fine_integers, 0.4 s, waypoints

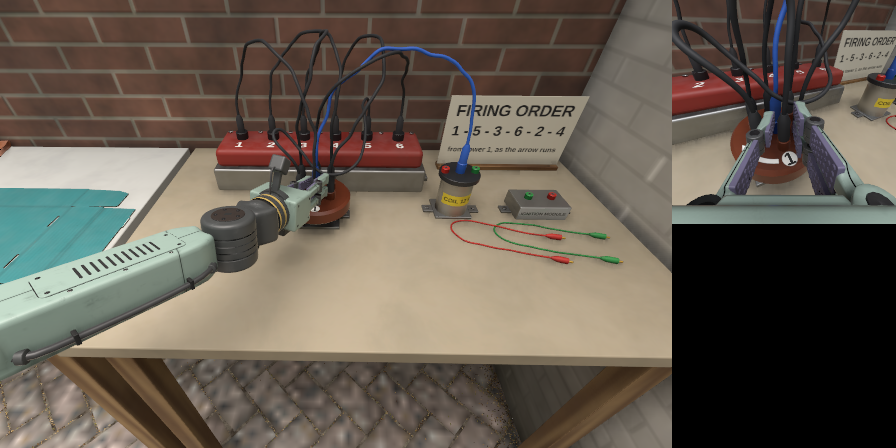R 773 79 956, 91 -33 -24, -34 -94 0, 23. Base. Camera 241 5 1308, 76 4 -65, 6 -100 0
77271,7925,95635,22841,-4019,17806,2343,0,0,0

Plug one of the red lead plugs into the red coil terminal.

73981,7963,96466,23055,-2383,17363,2341,3,-6,0
